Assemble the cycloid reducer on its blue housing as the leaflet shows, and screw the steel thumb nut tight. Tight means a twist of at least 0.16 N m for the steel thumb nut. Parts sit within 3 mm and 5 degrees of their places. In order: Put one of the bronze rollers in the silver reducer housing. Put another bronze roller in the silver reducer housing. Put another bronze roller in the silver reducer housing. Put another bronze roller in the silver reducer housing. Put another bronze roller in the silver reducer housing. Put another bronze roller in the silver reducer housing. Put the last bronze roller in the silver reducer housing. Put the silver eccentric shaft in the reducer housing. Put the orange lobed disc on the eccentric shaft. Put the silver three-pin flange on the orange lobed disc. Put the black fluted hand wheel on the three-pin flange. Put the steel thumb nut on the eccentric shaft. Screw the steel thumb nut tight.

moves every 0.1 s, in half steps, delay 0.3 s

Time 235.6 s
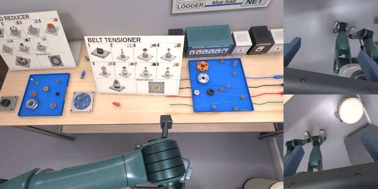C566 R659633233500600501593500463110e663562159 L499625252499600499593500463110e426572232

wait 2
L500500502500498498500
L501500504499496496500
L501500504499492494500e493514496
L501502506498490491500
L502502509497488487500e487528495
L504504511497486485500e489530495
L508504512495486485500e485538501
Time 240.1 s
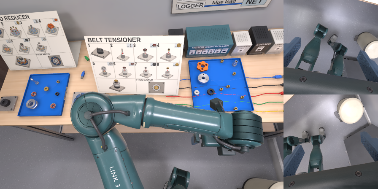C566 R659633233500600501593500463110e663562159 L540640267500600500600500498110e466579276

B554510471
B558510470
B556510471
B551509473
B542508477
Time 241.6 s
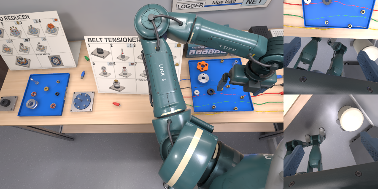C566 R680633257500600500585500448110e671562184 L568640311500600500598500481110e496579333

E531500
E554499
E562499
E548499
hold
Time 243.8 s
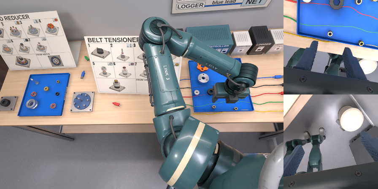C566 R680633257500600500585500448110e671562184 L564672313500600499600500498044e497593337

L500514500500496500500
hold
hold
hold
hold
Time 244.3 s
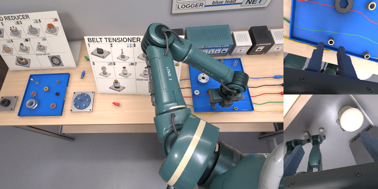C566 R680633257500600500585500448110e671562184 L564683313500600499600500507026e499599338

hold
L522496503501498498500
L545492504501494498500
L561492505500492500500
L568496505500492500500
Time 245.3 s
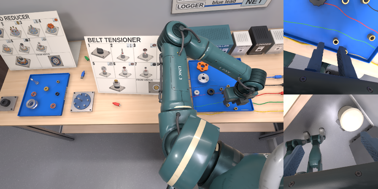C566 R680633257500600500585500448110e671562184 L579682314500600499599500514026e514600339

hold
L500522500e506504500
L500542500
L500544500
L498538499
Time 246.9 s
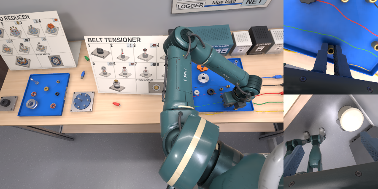C566 R680633257500600500585500448110e671563184 L579691315500600500599500515013e515603339

L394428520499490502500e368464473
L384440521499486502500e363478457
L378456519499484502500e357500441
L372474519499482502500e351524422
L365488519499482502500
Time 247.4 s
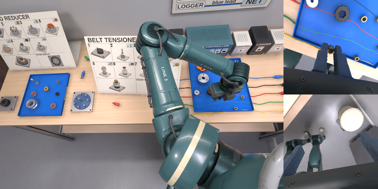C566 R680633257500600501585500448110e671562184 L557672319501600500598499522013e483594333

L363500518499482502500
L365506515499480502500
L364508510501480503500
L363510508501482503500e435568352
L364506504499482504500e456562359
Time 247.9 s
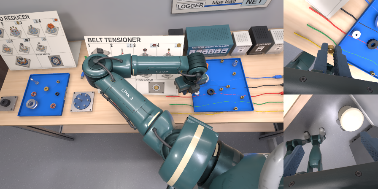C566 R679633257500600501585500448110e671562184 L526667323502600500593499535013e452603312

L363502499499482504500e474548367
L362498497499482502500e487534378
L361496494499482502500e494508395
L361494492499480502500e497482413
L364492491499480502500e497464425
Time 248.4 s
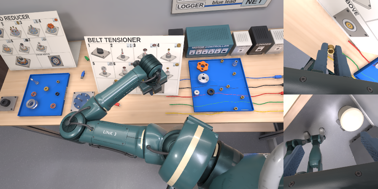C566 R680633257500600500585500448110e671562184 L487668325501600500585499552013e435622266

L362490491501482503500
L362488491501482504500
L364490491499482502500e503492478
L364494491499484502500e502496488
L372496494499488502500e499496502
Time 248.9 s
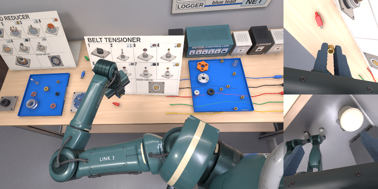C566 R680633257500600500585500448110e671562184 L454667322501600500576499565013e435617250

L382498495501492503500e497492510
L403498495501496503500e496490513
L423498498e496494518
L444498498499498502500
L462498500
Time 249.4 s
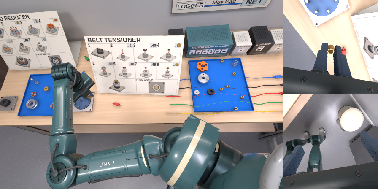C566 R680634257500600500585500448110e671563184 L416665320501600501567499575013e435615248

L479500499
hold
L500500500
hold
L499500502
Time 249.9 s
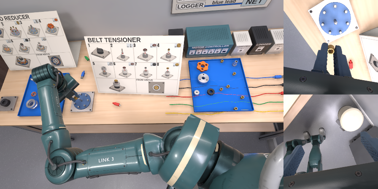C566 R680633257500600500585500448110e671562184 L405664320500600501566499575013e435614251

L492508518
L484520537
L474542555
L469560563e500514578
L474568555e505520567
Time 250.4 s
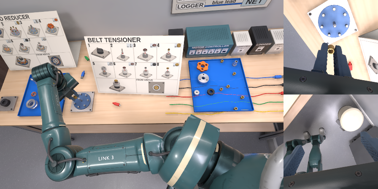C566 R680633257500600501585500448110e671562184 L404666322501600500566499575013e434614252

L484566537501500503500e508522547
L492552516e505514525
L496536505e503510509
L497518501
hold
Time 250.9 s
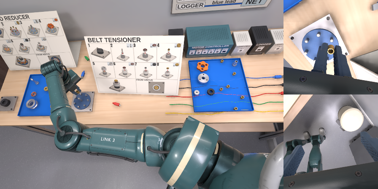C566 R680633257500600500585500448110e671562184 L398682335500600500566500575013e435617269

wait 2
L501500498
hold
L500504500
L500508500
L500508500
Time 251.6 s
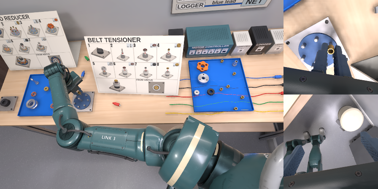C566 R680633257500600500585500448110e671562184 L398685335500600501566500575013e435619271

L500508500
L500510500
L500512500
L500514500
L500514500
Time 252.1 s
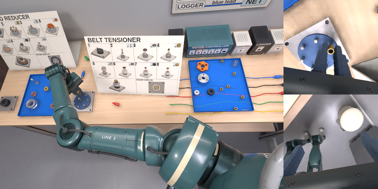C566 R680633257500600500585500448110e671562184 L398687335500600501566500575013e435619271

hold
hold
hold
L500500500498500499510
L500500500498500499507
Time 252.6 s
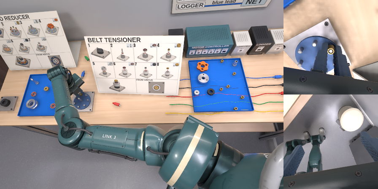C566 R680633257500600500585500448110e671562184 L398690335500600501566500575013e435620272

L500500500500500500500
hold
L500490500
L500472500
L503456499
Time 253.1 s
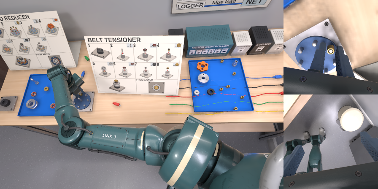C566 R680633257500600500585500448110e671562184 L398690335500600500566500575020e436620272

L504446499
L520446498e496490480
L547452497e496496467
L577456496500500500506e497496459
L602456496e498494455
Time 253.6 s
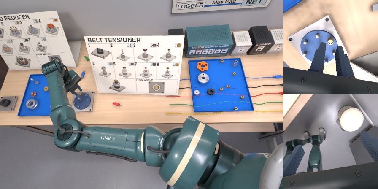C566 R680633257500600500585500448110e671562184 L399680335500600500566500575020e435617270

L616462494e499498464
L625468492e501502473
L630474494e501502485
L628482494e501504498
L630488494e500500513
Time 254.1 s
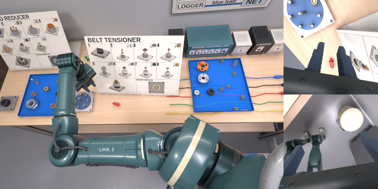C566 R680633257500600500585500448110e671562184 L424668334499600500566500575026e434615260

L630494494e499502521
L632500495e500498538
L634502496e500494551
L632504495e504494564
L632506495e507490576
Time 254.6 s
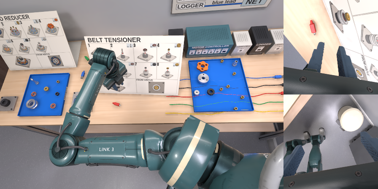C566 R680633257500600500585500448110e671562184 L458664332499600500566500575026e434616260

L630506494e513484588
L630506494e525476605
L635502494e539474618
L635500494
L629498498
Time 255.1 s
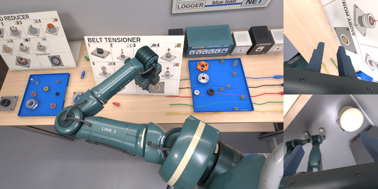C566 R679633257500600500585500448110e671562184 L497665330499600500566500575026e437611285

L632504501
L628510506
L630518513
L629524517
L627530516e622490570
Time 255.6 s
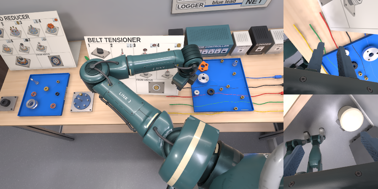C566 R680633257501600500585500448110e671562184 L528666330499600500566501575026e453604313

L620532514e624494553
L611534515
L592536513
L574538512
L549532510
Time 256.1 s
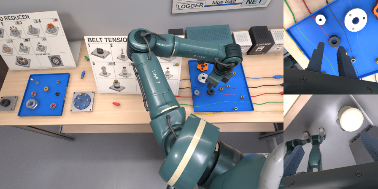C566 R680633257500600500585500448110e671562184 L561673333499600499566501575026e486600335

L532528506
L515520505
L504510501501500498500
hold
L500500500
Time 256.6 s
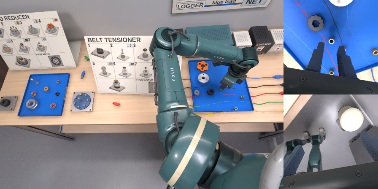C566 R680633257500600500585500448110e671562184 L576682336499600499566501575026e505604339

hold
L502510501
L500530500
L500542500
L499542502
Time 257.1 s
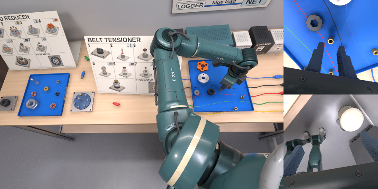C566 R680633257500600500585500448110e671562184 L577683336500600500566500575026e505605339

L499534502
L500520500
L501510498500500500484
hold
L500500500
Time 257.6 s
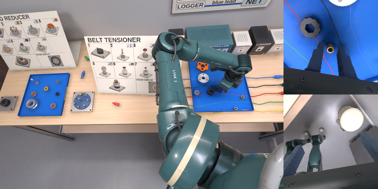C566 R680633257500600500585500448110e671562184 L577692336500600500566500575026e507610339

hold
L500500500500500500495
L500500500
L500492500
L500476500
L488460498
L470448496
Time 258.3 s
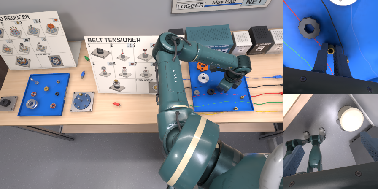C566 R680633257500600500585500448110e671562184 L577693336500600500566500575013e507610339

L444440492
L420432488e411462483
L406434486e399462473
L393438486
L384448487499498502500
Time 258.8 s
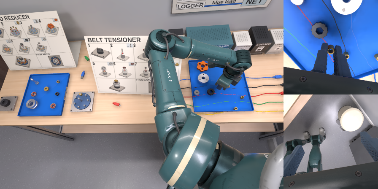C566 R680633257500600500585500448110e671562184 L568680334500600500566500575013e493603337

L380462488
L377474489499498502500
L374484492499498502500
L373494494499498502500
L372500494499498502500
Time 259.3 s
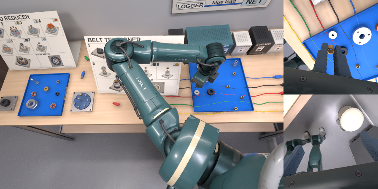C566 R680633257500600501585500448110e671562184 L541666331501600500565499576013e467600325

L369504495499498502500
L370506497499498502500e445542373
L370504499499498502500
L369500501499498502500
L369494501
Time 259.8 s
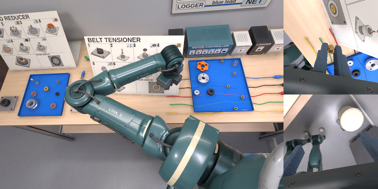C566 R680633257500600501585500448110e671562184 L507664329501600500564499577013e441609294

L368490503499498502500e493518418
L370494504e498516434
L372500504499498502500e500506449
L368506503499496502500e500500460
L371512502e501500471
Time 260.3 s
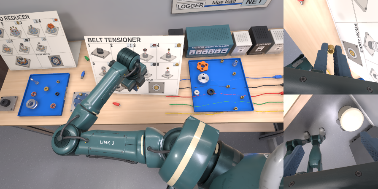C566 R680633257500600501585500448110e671562184 L473663329501600500562499578013e434617265

L371516502501498503500e501498485
L371520502e500498494
L373524503499498502500e499498508
L373526503e498494518
L377528504501498503500e498498531
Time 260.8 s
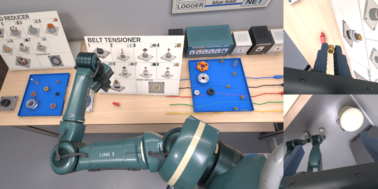C566 R680633257500600501585500448110e671562184 L438665330501600500561499580013e435617255

L386530502e499498535
L401530501e499496542
L418530500e501500542
L440532503e505508537
L466540501
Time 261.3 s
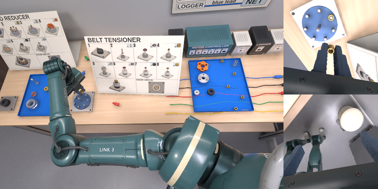C566 R680633257500600501585500448110e671562184 L405672330501600500559499581013e434617261

L485540501
L496534501499500502500
L499522502
hold
hold
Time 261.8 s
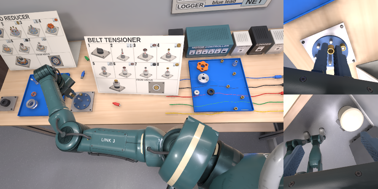C566 R680633257500600500585500448110e671562184 L392682330501600500559499581013e435619270

hold
L500504500
L500508500
L502508501
L500508500
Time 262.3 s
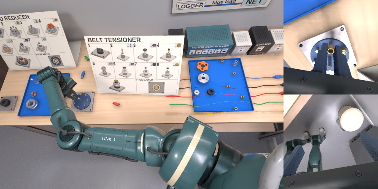C566 R680633257500600500585500448110e671562184 L392685331500600500559500581013e435620270

L500510500
L500512500
L500514500
L500514500
hold
